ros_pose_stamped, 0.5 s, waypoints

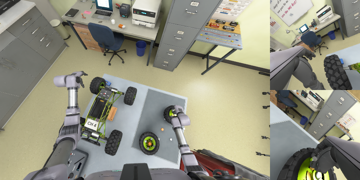R 339 -387 857, 0 1 -100, 97 -26 0, 9, tips 15 33 124, 21 58 125, 5 57 125, -12 42 56, -28 39 51. L 593 424 1073, 0 0 -100, -100 0 0, 96, tips 15 12 123, 26 -105 124, 5 -106 125, -16 -106 122, -40 -102 103. Base. Camera 216 -2 1773, 36 -1 -93, -4 -100 0
right_pose: {position: {x: 0.3388, y: -0.3869, z: 0.8565}, orientation: {x: -0.793, y: -0.609, z: -0.002, w: 0.004}}
right_gripper: {position: 0.0093}
right_thumb: {thumb_x: 0.0145, thumb_y: 0.0335, thumb_z: 0.1239}
right_index: {index_x: 0.0214, index_y: 0.0582, index_z: 0.1251}
right_middle: {middle_x: 0.0050, middle_y: 0.0574, middle_z: 0.1250}
right_ring: {ring_x: -0.0117, ring_y: 0.0421, ring_z: 0.0562}
right_little: {little_x: -0.0276, little_y: 0.0394, little_z: 0.0510}
left_pose: {position: {x: 0.5925, y: 0.4243, z: 1.0729}, orientation: {x: -0.707, y: 0.707, z: 0.000, w: 0.000}}
left_gripper: {position: 0.0960}
left_thumb: {thumb_x: 0.0150, thumb_y: 0.0120, thumb_z: 0.1231}
left_index: {index_x: 0.0259, index_y: -0.1054, index_z: 0.1244}
left_middle: {middle_x: 0.0050, middle_y: -0.1062, middle_z: 0.1253}
left_ring: {ring_x: -0.0161, ring_y: -0.1063, ring_z: 0.1217}
left_little: {little_x: -0.0397, little_y: -0.1020, little_z: 0.1032}
base: {forward: 0.0000, left: 0.0000, turn_left: 0.000}

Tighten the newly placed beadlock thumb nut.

right_pose: {position: {x: 0.3387, y: -0.3868, z: 0.8563}, orientation: {x: -0.839, y: -0.545, z: 0.001, w: 0.001}}
right_gripper: {position: 0.0000}
right_thumb: {thumb_x: 0.0178, thumb_y: 0.0560, thumb_z: 0.1153}
right_index: {index_x: 0.0205, index_y: 0.0450, index_z: 0.1201}
right_middle: {middle_x: 0.0050, middle_y: 0.0454, middle_z: 0.1188}
right_ring: {ring_x: -0.0116, ring_y: 0.0426, ring_z: 0.0557}
right_little: {little_x: -0.0276, little_y: 0.0404, little_z: 0.0510}
left_pose: {position: {x: 0.5925, y: 0.4240, z: 1.0728}, orientation: {x: -0.707, y: 0.707, z: 0.000, w: 0.000}}
base: {forward: 0.0001, left: -0.0001, turn_left: 0.000}
